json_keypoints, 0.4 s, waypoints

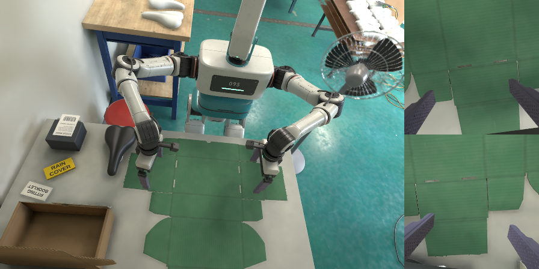R 530 -304 921, -2 2 -100, 98 -22 -3, 128. L 514 100 925, -2 -2 -100, -100 -1 2, 128. Base. Camera 952 -205 1781, -58 8 -81, -3 99 12
{"right": {"points": [532.7, -306.4, 1040.9, 458.0, -287.7, 922.8, 602.5, -319.6, 919.1]}, "left": {"points": [516.0, 102.6, 1045.4, 440.2, 99.4, 926.6, 588.2, 100.6, 924.3]}, "base": [0.0, 0.0, 0.000]}

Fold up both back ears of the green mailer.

{"right": {"points": [574.0, -279.5, 1012.2, 535.3, -209.3, 896.2, 609.1, -337.3, 888.5]}, "left": {"points": [545.8, 105.0, 1028.5, 489.1, 50.4, 911.6, 598.3, 150.1, 905.7]}}
